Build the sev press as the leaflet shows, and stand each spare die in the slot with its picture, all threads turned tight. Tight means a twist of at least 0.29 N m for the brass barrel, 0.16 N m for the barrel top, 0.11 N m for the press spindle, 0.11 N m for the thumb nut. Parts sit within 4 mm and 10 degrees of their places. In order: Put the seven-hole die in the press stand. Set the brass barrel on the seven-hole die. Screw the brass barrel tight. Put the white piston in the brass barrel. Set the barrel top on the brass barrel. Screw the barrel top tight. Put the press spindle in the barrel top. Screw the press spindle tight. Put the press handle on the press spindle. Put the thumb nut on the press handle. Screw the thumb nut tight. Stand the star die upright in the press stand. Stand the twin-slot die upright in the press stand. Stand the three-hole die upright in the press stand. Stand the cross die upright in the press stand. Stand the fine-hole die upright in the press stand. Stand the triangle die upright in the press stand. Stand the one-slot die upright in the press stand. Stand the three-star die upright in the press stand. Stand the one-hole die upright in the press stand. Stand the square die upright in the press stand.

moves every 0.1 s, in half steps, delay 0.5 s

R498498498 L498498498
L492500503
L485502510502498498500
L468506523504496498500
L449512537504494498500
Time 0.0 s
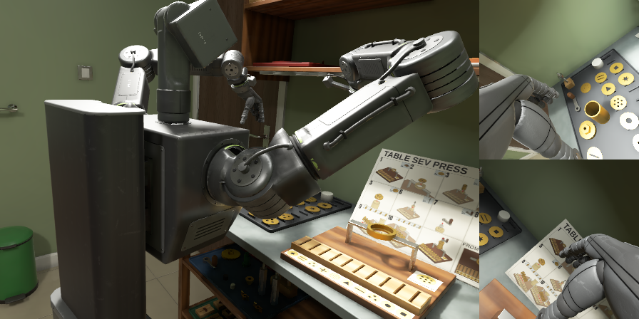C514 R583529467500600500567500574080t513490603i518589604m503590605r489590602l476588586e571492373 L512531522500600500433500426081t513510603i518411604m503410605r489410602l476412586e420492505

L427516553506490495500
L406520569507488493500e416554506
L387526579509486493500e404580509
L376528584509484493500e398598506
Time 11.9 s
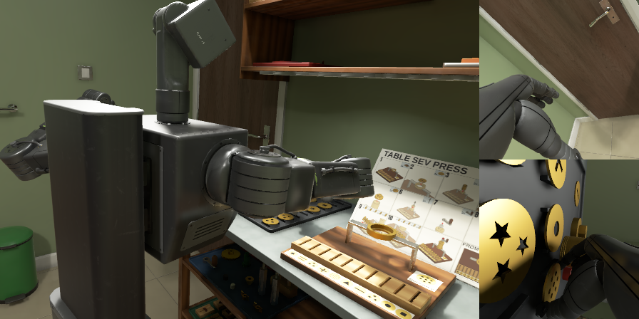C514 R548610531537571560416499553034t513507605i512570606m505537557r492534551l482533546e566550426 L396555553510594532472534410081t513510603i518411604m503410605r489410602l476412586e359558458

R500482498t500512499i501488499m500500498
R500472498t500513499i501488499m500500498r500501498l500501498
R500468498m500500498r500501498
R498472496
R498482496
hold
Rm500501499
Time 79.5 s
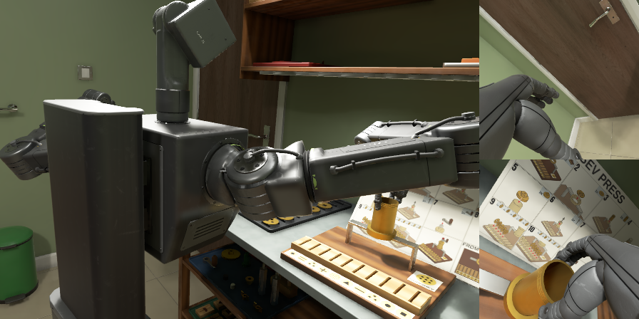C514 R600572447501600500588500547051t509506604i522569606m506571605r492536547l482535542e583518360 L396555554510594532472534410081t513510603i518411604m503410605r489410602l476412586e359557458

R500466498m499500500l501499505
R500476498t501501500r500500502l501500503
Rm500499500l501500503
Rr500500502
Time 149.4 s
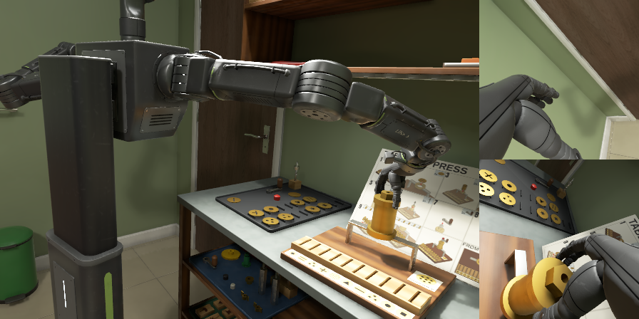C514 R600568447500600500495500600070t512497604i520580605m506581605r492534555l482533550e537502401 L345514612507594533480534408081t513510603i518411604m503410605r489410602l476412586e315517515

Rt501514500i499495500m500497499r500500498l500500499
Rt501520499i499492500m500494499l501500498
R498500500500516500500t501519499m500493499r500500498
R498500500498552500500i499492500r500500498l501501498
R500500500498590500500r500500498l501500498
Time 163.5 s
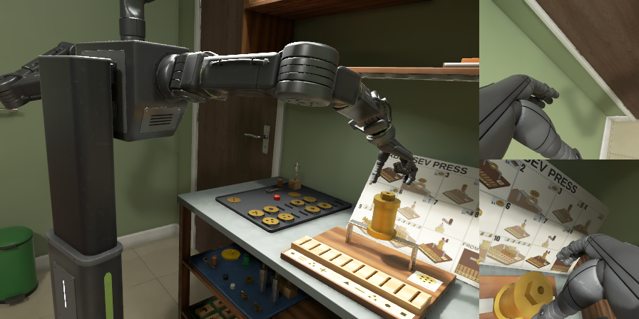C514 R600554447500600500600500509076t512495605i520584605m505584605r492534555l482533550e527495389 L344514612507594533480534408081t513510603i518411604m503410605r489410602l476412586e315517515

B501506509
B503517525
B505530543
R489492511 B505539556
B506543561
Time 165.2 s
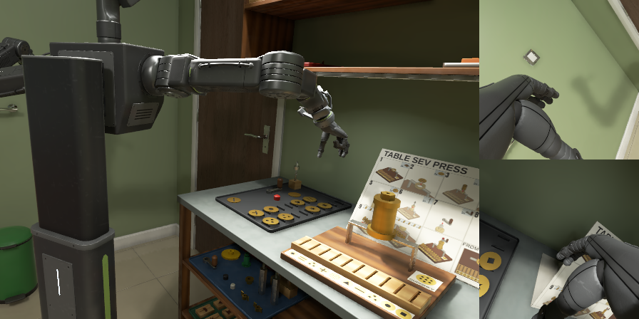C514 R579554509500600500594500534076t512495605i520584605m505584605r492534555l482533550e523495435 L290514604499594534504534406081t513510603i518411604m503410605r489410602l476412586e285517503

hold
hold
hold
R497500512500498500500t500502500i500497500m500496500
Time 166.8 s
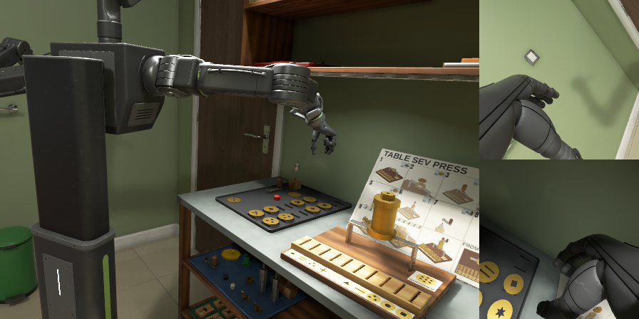C514 R575557534500600500590501544046t513509605i520568605m505567605r492534555l482533550e530501453 L289514604499594534504534406081t513510603i518411604m503410605r489410602l476412586e285517503

R481544640502480498500
R482544626502482498500
R484542608502484498500
R488532580502488498500
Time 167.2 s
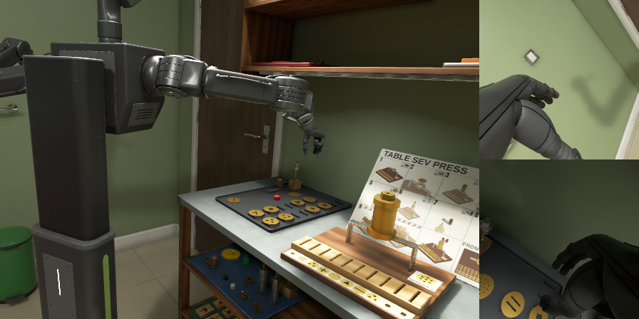C514 R572564559500600499584501554038t513514604i520565605m505565605r492534556l483533550e533508474 L289514604499594534504534406081t513510603i518411604m503410605r489410602l476412586e285517503

R491522553
R497512526
hold
hold
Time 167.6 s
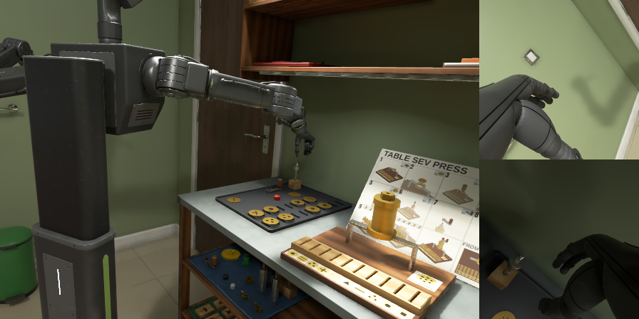C514 R569571582500600499577501563042t513512604i520566605m505567605r492534556l482533550e529513496 L289515605499594534504534406081t513510603i518411604m503410605r489410602l476412586e285518503

hold
hold
hold
hold
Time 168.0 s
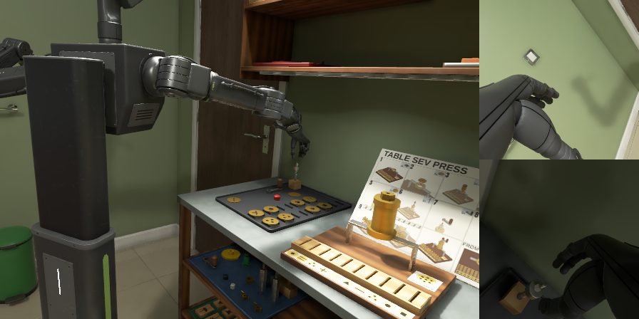C514 R567576594500600500574500567042t513512604i520566605m505567605r492534556l482533550e523516509 L289515605499594534504534406081t513510603i518411604m503410605r489410602l476412586e285518503

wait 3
R502506496
R502516496
R502532498500498502500
R502546498
R502552498
R502550498
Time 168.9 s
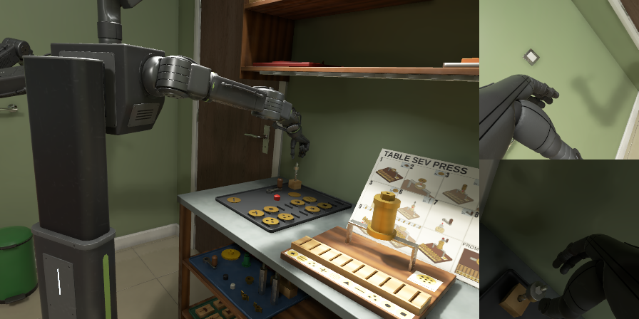C514 R567576594501600500574500567042t513512604i520566605m505567605r492534556l482533550e523517509 L289514605499594534504534406081t513510603i518411604m503410605r489410602l476412586e285518503

R500538496
R500524498
R500512496
hold
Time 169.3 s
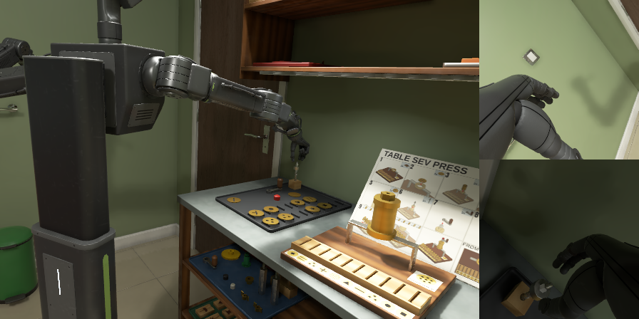C514 R567581594500600500574500568042t513512604i520566605m505567605r492534556l482533550e521519511 L289514604499594534504534406081t513510603i518411604m503410605r489410602l476412586e285518503

hold
R500500498
hold
hold
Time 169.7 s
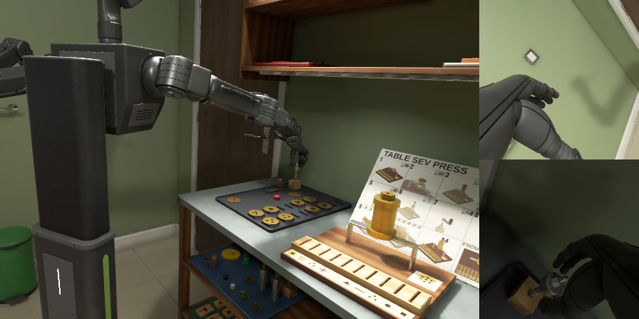C514 R567588594500600500573500568042t513512604i520566605m505567605r492534556l482533550e519522513 L289515605499594534504534406081t513510603i518411604m503410605r489410602l476412586e285518503

hold
Rt500505500i500495500m500495500
hold
Rt500505500i500495500m500495500
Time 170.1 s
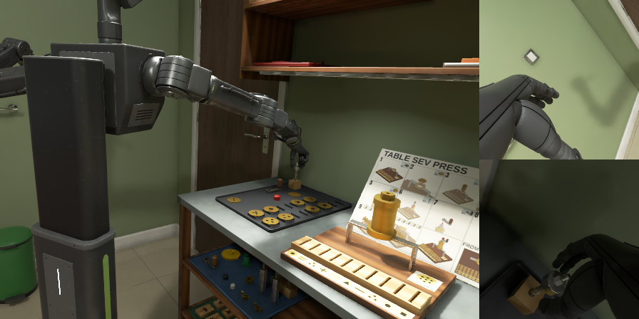C514 R567589594500600500573500568042t513512604i520566605m505567605r492534556l482533550e518523513 L289515605499594534504534406081t513510603i518411604m503410605r489410602l476412586e285518503

Rt500504500i500495500m500495500
Rt500504500i500495500m500495500
Ri500495500m500495500
Rt500504500i500495500m500495500
Rt500504500i500495500m500495500
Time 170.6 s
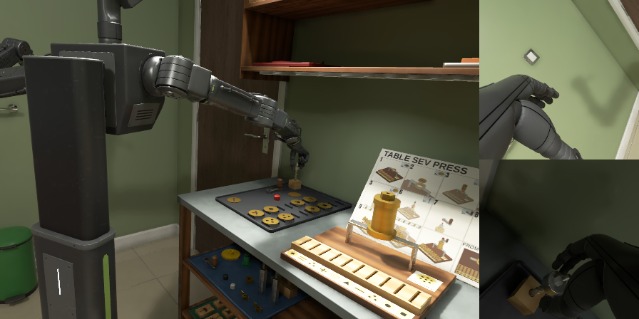C514 R567589594500600500573500568035t513515604i520563605m505563605r492534556l482533550e518523514 L289515605499594534504534406081t513510603i518411604m503410605r489410602l476412586e285518503

Rt500501500i500499500m500499500
Rt500508499i499497499m500497499r500500499l500500499
Rt501515496i499494498m500494497r500500497l500500498
Rt502519494i499491497m500492496l501500498
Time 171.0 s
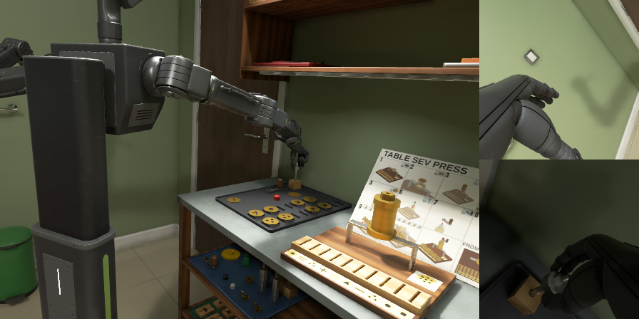C514 R567589594500600500573500568025t513519604i520557605m505557605r492534556l482533550e518523514 L289515605499594534504534406081t513510603i518411604m503410605r489410602l476412586e285518503

Rr500500497l501500498
Rt501518495i499490497m499490497l501501498
R500494498m499490497r500500498
R500490498r500500498l500500498
R500478498
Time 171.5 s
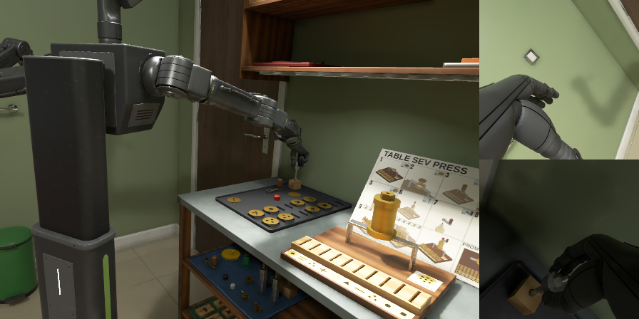C514 R567589594500600500573500568021t513521604i520555605m505555605r492534554l482533549e518523514 L289515605499594534504534406081t513510603i518411604m503410605r489410602l476412586e285518503

R500464496r500500498l500500498
R500450496
R500442496
R500444498t502519494r500501498l500501498e513470487
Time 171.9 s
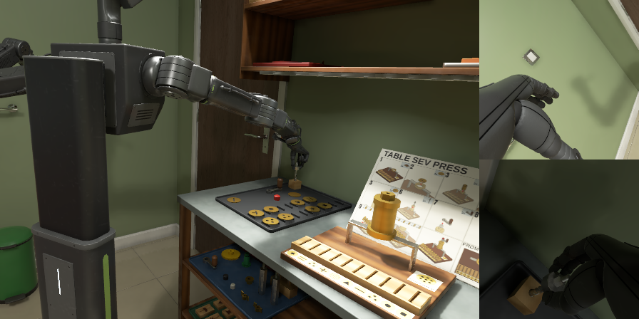C514 R567588594500600500573500568020t513521604i521554605m505554605r492534551l483534547e518523514 L289515605499594534504534406081t513510603i518411604m503410605r489410602l476412586e285518503

R498454498e511474493
R498470498
R500484496
Ri498490497r499501500
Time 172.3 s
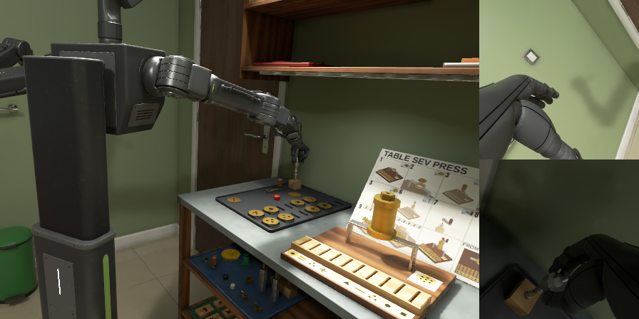C514 R567583594500600500573500568020t513521604i521554605m505554605r492534549l482534545e520521512 L289515605499594534504534406081t513510603i518411604m503410605r489410602l476412586e285518503

hold
hold
R500488498
R500476498
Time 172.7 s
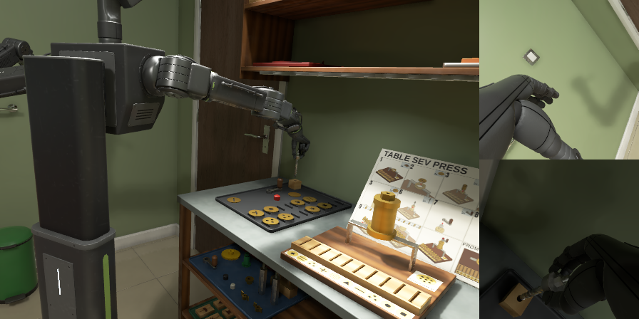C514 R567576594500600500573500568020t513521604i521554605m505554606r492534547l482535543e522516510 L289515605499594534504534406081t513510603i518411604m503410605r489410602l476412586e285518503

R498454496
R491438493
R476428480
R456428464
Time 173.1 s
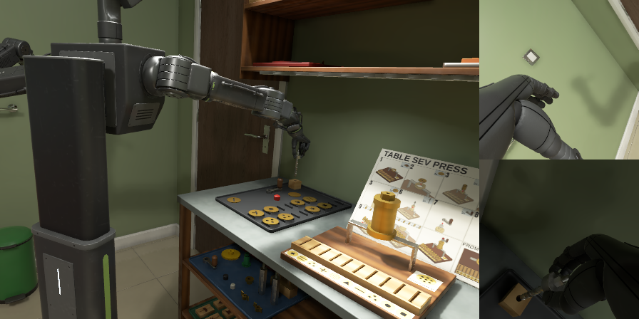C514 R567576594500600500573500568020t513521604i520554605m505555606r491535547l482535543e523516509 L289514605499594534504534406081t513510603i518411604m503410605r489410602l476412586e285518503

R428440443
R404452423
R385464409e529478401
R376470401e522476399
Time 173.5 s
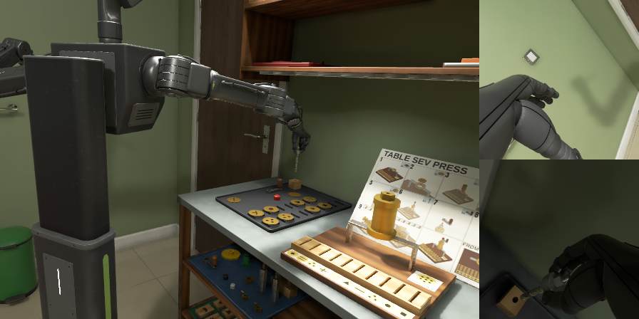C514 R567568594500600500573500568020t513521604i520554605m505555606r491535548l482535543e524514508 L289515605499594534504534406081t513510603i518411604m503410605r489410602l476412586e285518503

R378474403
R387476412
R413480432
R443484455
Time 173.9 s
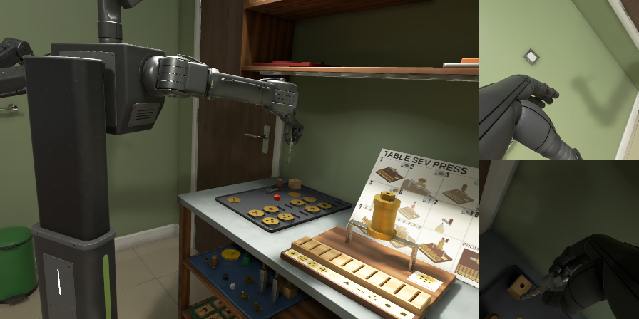C514 R555559585501600500574499568020t513521604i520554605m505555606r491535548l482535543e530509495 L289514604499594534504534406081t513510603i518411604m503410605r489410602l476412586e285518503

R476492478
R498496496
hold
hold
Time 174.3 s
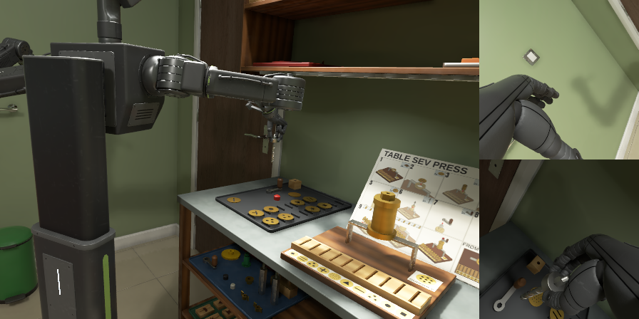C514 R535554570501600501574499568020t513521604i520554605m505555606r491535548l482535543e533506480 L289514604499594534504534406081t513510603i518411604m503410605r489410602l476412586e285518503

R502498500
hold
hold
hold
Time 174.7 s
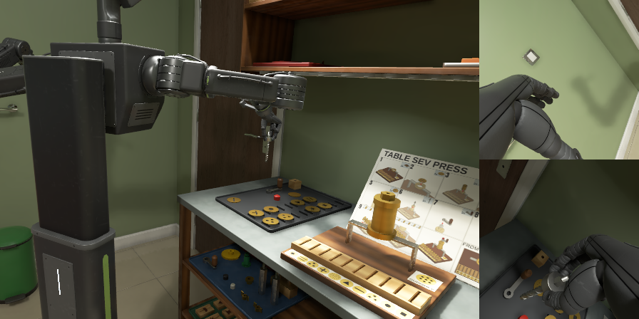C514 R531553566500600500574500568020t513521604i520554605m505555606r491535548l482535543e533505476 L289514605499594534504534406081t513510603i518411604m503410605r489410602l476412586e285517503

B500498499
B499493496
B497485491
B496477486
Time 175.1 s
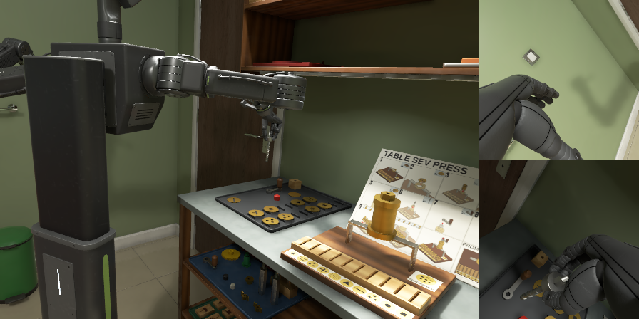C514 R532553567500600500573500568020t513521604i520554605m505555606r491535548l482535543e533505476 L289514604499594534504534406081t513510603i518411604m503410605r489410602l476412586e285518503

B494468482
B493461477
B491454473
B490449470
B489444467
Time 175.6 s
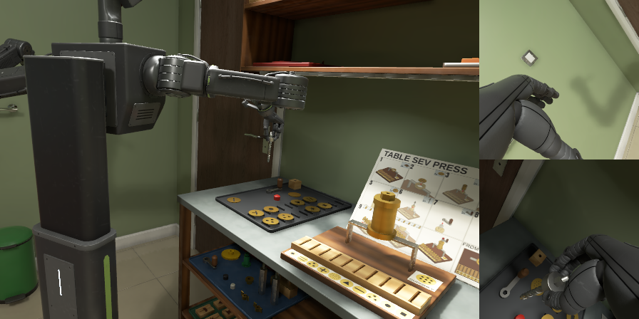C514 R534553564500600500574500567020t513521604i520554605m505555606r491535548l482535543e536505473 L292515605500594534503534406081t513510603i518411604m503410605r489410602l476412586e288518503

B488440464
B487436462
B486432460
B486430459
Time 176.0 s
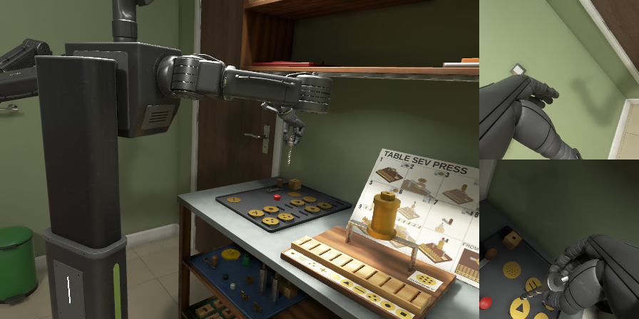C514 R554553546500600500579500562020t513521604i520554605m505555606r491535548l482535543e548505455 L315515602501594534496534406081t513510603i518411604m503410605r489410602l476412586e303518501

B486430458
B486431459
B486432460
B486434461
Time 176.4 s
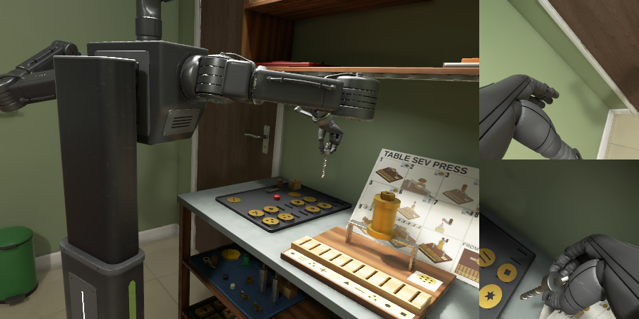C514 R581553515500600500584500554020t513521604i520554605m505555606r491535548l482535543e566505426 L349515596505594533487534407081t513510603i518411604m503410605r489410602l476412586e327518496

B487437462
B488440464
B489445468
B491451471
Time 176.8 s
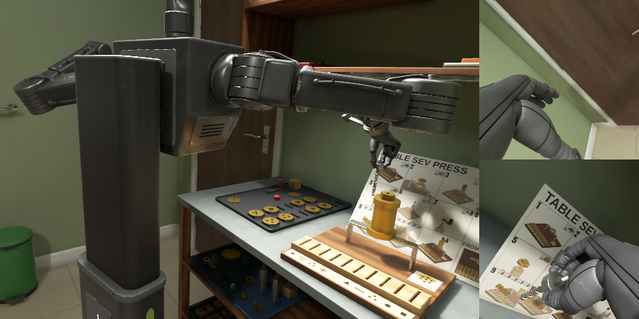C514 R609553475500600500590500543020t513521604i520554605m505555606r491535548l482535543e583505388 L389514583509594533475534409081t513510603i518411604m503410605r489410602l476412586e355518487

B492457475
B493464479
B495471483
Rt502518495i498489497m500490495r500501499 B497479487
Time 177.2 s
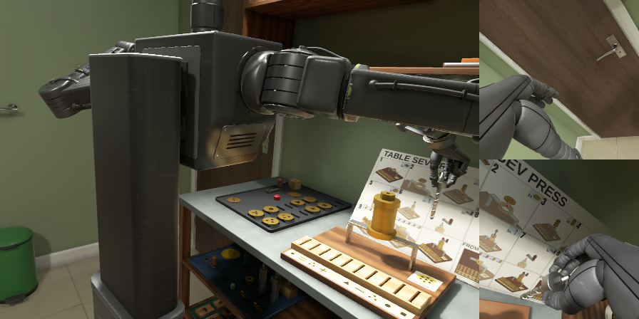C514 R630553435500600500595500532020t513521604i520554605m505555606r491535548l482535543e594505352 L423514568512594532465534413081t513510603i518411604m503410605r489410602l476412586e378518477

B498487492
hold
hold
R492496505 B500500500
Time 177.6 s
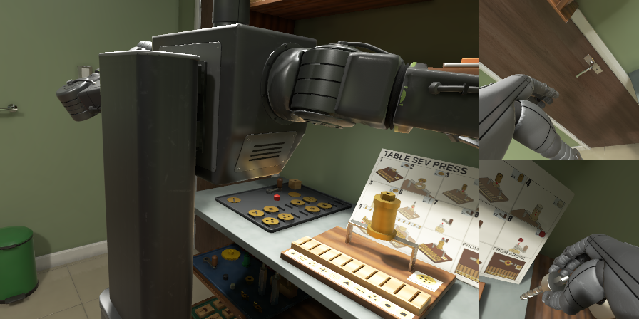C514 R642553407500600500597500525020t513521604i520554605m505555606r491535548l482535543e600505327 L446514555515594531459534415081t513510603i518411604m503410605r489410602l476412586e394517467

R489492509500494500500
R481486514500488500500
R467474531500474498500
R449464553500462496500
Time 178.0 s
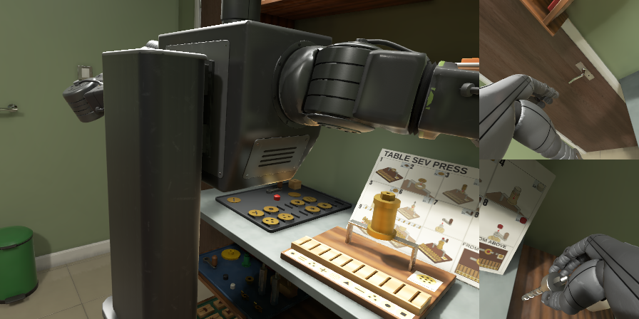C514 R645553397500600500597500523020t513521605i520554606m505554605r491536547l482535543e601505319 L454514550516594530457534417081t513510603i518411604m503410605r489410602l476412586e399517464

R427450577500448496500i498490497m500492497
R412442591500438496500
R403436600500432496500
R401434600500430496500e524482556
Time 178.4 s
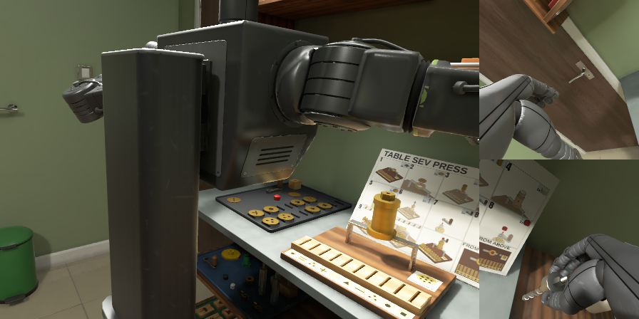C514 R644552399500600500597500525020t513520605i520553606m505554605r491536547l482535543e602505319 L453515551516594530457534417081t513510603i518411604m503410605r489410602l476412586e399518464

R401438602502428496500e524476564
R401444602502428496500e523480570
R401460602502430496500e521488576
R403476598502432496500
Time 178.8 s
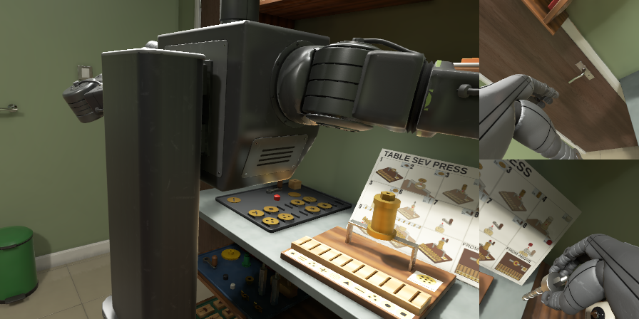C514 R634545410502600500587499549021t513521605i520554606m505554605r491536547l482535543e604504323 L453514551516594530457534417081t513510603i518411604m503410605r489410602l476412586e399517464

R414498587504440496500
R429512571504450498500
R450520549504464498500
R469518529502478500500
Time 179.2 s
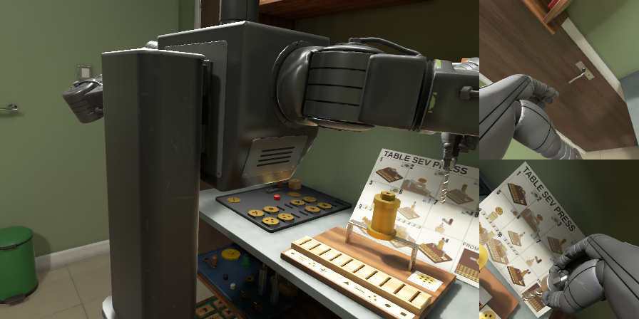C514 R618535428505600501560497580021t513521605i519554606m505554605r491536547l482535543e607501333 L453515551516594530457534417081t513510603i518411604m503410605r489410602l476412586e399518464

R485512513
hold
R498502498500498500500
hold
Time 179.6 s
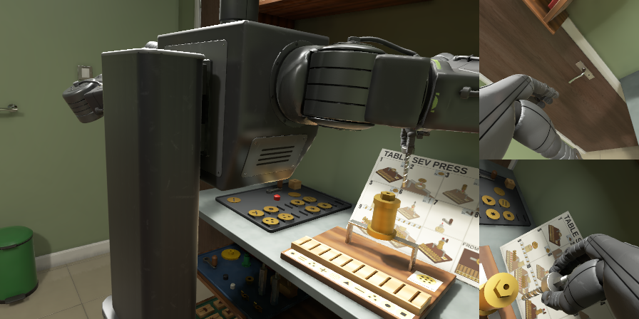C514 R603533443507600503528495596021t513521605i519554606m505554605r491536547l482535543e610502346 L453515551516594530457534417081t513510603i518411604m503410605r489410602l476412586e399517464

hold
Rt501519495
R500498496500500502500
R500500496
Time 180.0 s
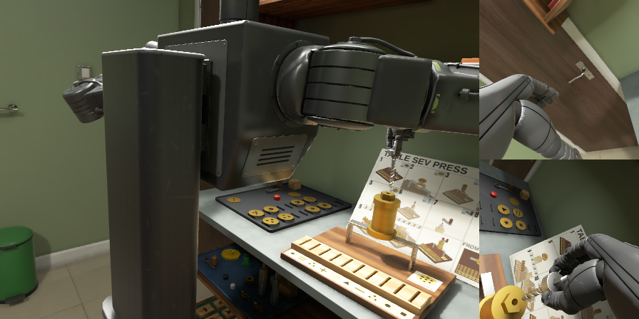C514 R599536447507600505519494598021t513521605i519554606m505554605r491536547l482535543e610503350 L453515551516594530457534417081t513510603i518411604m503410605r489410602l476412586e399518464

R502502496497500506500
R502504496495498511500
R504506498493498513500
R504508498495498511500
R504508496495500509500
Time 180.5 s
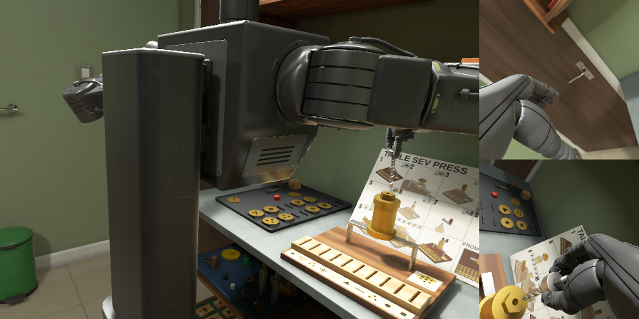C514 R599536447506600505518494598021t513520605i519554606m505554605r491536547l482535543e610503350 L453515551516594530457534417081t513510603i518411604m503410605r489410602l476412586e399518464

R502510496
R500510496
R500512496
R500512496
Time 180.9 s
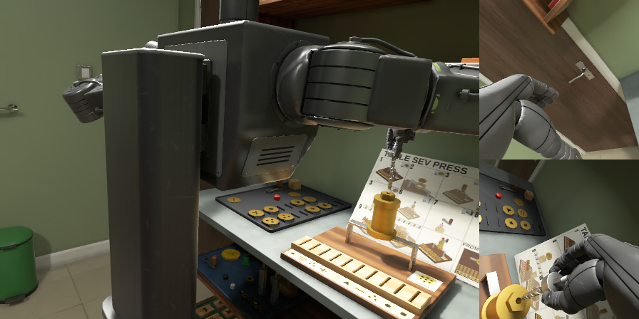C514 R599537447502600502518498598021t513521605i519554606m505554605r491536547l482535543e610504350 L453515551516594530457534417081t513510603i518411604m503410605r489410602l476412586e399518464

R500510496
hold
Rt500520494i499490497
R500500498
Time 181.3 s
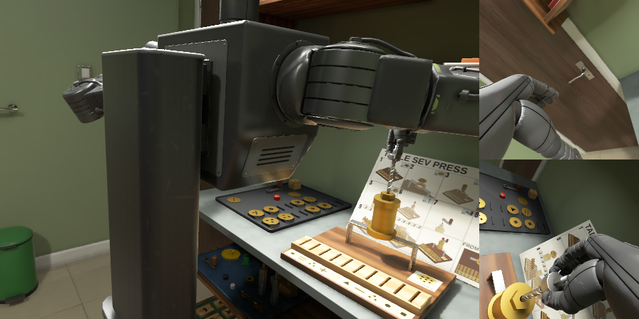C514 R600539447498600500518501598021t513521605i519554606m505554605r491536547l482535543e610504351 L453515551516594530457534417081t513510603i518411604m503410605r489410602l476412586e399518464

hold
hold
hold
R500500496500538500500
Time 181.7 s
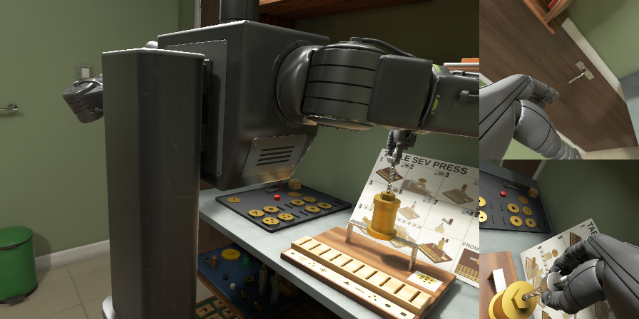C514 R600541447498600500518501598021t513520605i519554606m505554605r491536547l482535543e610505350 L453515551516594530457534417081t513510603i518411604m503410605r489410602l476412586e399518464

R500500496500578500500e502476524
R500502496500610500500e504448546
R500502498502620498500e499414568
R500502498502624498500t504519495e486368588
R500502496500624498500e462332610
R501502494500626498500t507519495e434320627
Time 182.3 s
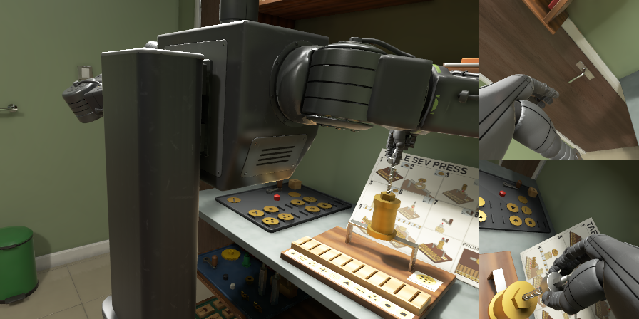C514 R600541447498600500522501598020t512521605i520554606m505554605r491536547l482535543e610505351 L453515551516594530457534417081t513510603i518411604m503410605r489410602l476412586e399517464

R503500494498626498500e410336631
R503500494498628496500e398370630
R501500494500620496500e397406618
R501498494500588498500e424446584
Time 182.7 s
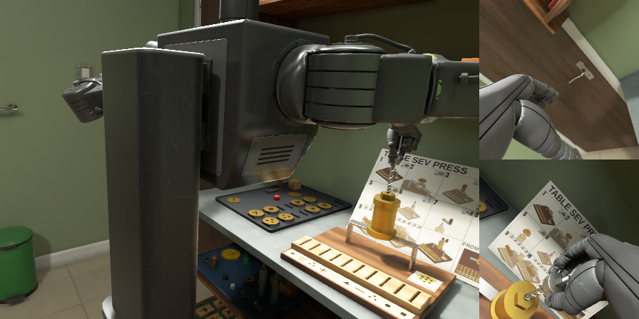C514 R599542447497600501576501565020t509521604i520553606m505555605r491536547l482535543e610493360 L453515551516594530457534417081t513510603i518411604m503410605r489410602l476412586e399517464

R500498496
R500498496500518500500t506519494i498490496
hold
hold
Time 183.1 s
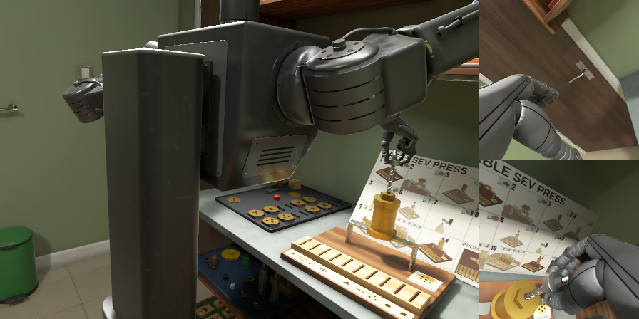C514 R600542447499600502600501499020t511521604i520554606m505555605r491536547l482535543e598466380 L453515551516594530457534417081t513510603i518411604m503410605r489410602l476412586e399518464

hold
Rt501510498i499495499m500496499e494494505
R500498498500492500500t499500500i500499500m500499500
R500498498500454500500t500499500i500501500m500501500e500480478
